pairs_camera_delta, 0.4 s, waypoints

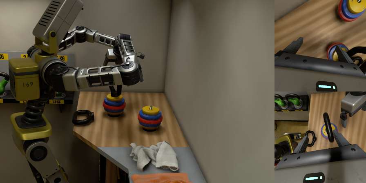R -131 -126 1833, -31 59 74, 92 -1 40, 83. L -12 -56 1993, 25 96 10, -61 24 -75, 110. Base. Camera 813, 6 -94 -34

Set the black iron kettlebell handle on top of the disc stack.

R: position x=-123 y=+26 z=-16 rotation rx=-12.4 ry=+4.8 rz=-1.7 grip=-7 | L: position x=+0 y=+0 z=+0 | base forward=+0 left=+0 turn_left=+0.0
